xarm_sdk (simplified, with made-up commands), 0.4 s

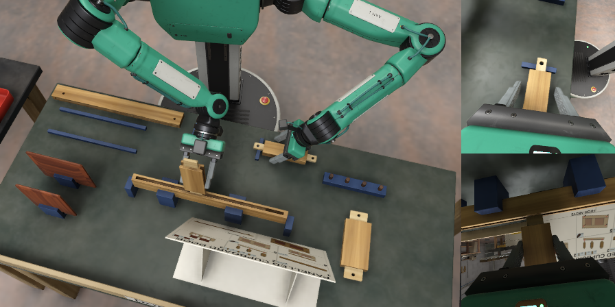R 631 35 156, 84 -13 -52, 15 99 0, 59. L 435 253 18, -5 -56 -83, -99 13 -3, 71. Base. Camera 1111 188 1244, -47 -6 -88, -11 99 -1
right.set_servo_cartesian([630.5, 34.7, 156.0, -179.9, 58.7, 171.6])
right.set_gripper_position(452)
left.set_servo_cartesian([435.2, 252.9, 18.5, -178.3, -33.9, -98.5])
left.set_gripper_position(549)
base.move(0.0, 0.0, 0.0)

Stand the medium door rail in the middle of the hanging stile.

right.set_servo_cartesian([630.7, 28.4, 146.8, -174.4, 57.0, 175.1])
right.set_gripper_position(375)
left.set_servo_cartesian([435.6, 253.0, 19.0, -178.2, -33.9, -98.6])
base.move(0.1, 0.0, 0.0)
